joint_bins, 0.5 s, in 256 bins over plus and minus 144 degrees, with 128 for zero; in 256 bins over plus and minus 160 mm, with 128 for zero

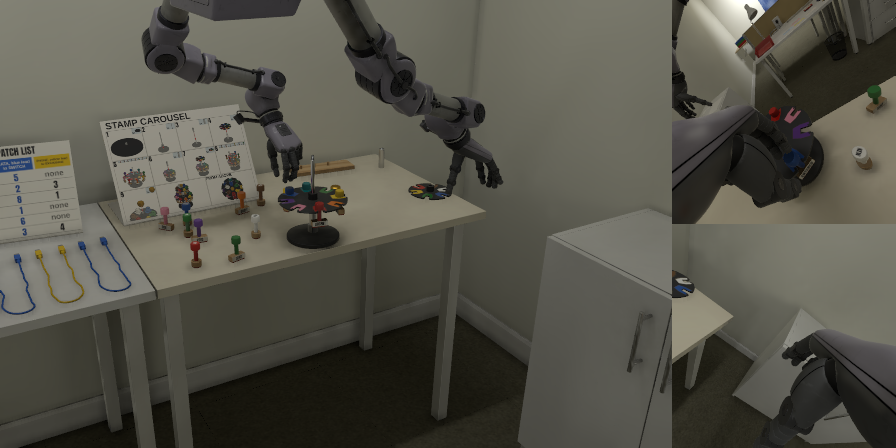R joints 33 -16 36 152 35 -158, 604 17 991, 0 0 -100, 100 0 0, 96, tips 15 -12 123, 26 105 124, 5 106 125, -16 106 122, -40 102 103. L joints -18 34 90 74 -70 -95, 264 378 961, 3 0 -100, -15 99 0, 35, tips 15 -22 125, 23 -71 125, 5 -72 126, -11 -40 66, -27 -38 59. Torso joints 769. Base. Camera -496 -1236 1608, 46 79 -41, 87 -50 1

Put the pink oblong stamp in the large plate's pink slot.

128 128 128 128 128 128 255 128 128 128 128 128 128 128 128 128 128 128 128 128 128 128 113 135 128 140 139 118 93 128 128 128 128 128 128 128 128 128 128 128 128 128 128 128 128 128 128 128
